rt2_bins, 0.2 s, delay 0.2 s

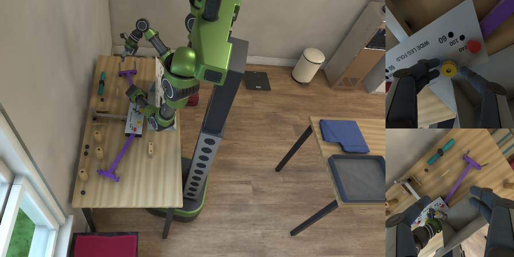R 482 -287 1163, 25 -11 -96, -34 -94 2, 71, tips 0 -45 146, 12 44 147, -12 43 147. L 353 -140 867, 0 3 -100, -37 -93 -3, 36, tips 0 27 145, 12 -26 146, -12 -26 146. Base. Camera -8 1052 2446, 0 -59 -81, -97 -20 15

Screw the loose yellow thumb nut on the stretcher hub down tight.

0 128 128 128 128 128 128 110 128 128 128 128 128 128 128 128 128 128 128 127 128 129 171 182 128 128 128 128 128 128 128 128 128 128 128 128
